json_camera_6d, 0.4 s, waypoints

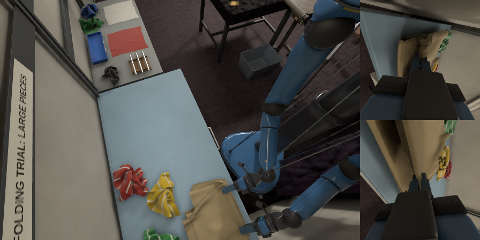R 235 364 884, -75 50 43, -56 -15 -81, 10. L 300 523 810, -75 50 44, -57 -15 -81, 8. Base. Camera 1826, -4 -41 -91
{"right": {"position": [0.235, 0.364, 0.884], "rotation": [0.341, 0.854, -0.393, -0.565, -0.149, -0.812], "gripper": 0.010}, "left": {"position": [0.300, 0.523, 0.810], "rotation": [0.334, 0.854, -0.398, -0.572, -0.152, -0.806], "gripper": 0.008}, "base": [0.000, 0.000, 0.000]}

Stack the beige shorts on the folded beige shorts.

{"right": {"position": [0.239, 0.363, 0.886], "rotation": [0.340, 0.854, -0.393, -0.565, -0.149, -0.811], "gripper": 0.006}, "left": {"position": [0.302, 0.522, 0.812], "rotation": [0.335, 0.854, -0.398, -0.568, -0.155, -0.809], "gripper": 0.004}, "base": [0.000, 0.000, 0.000]}
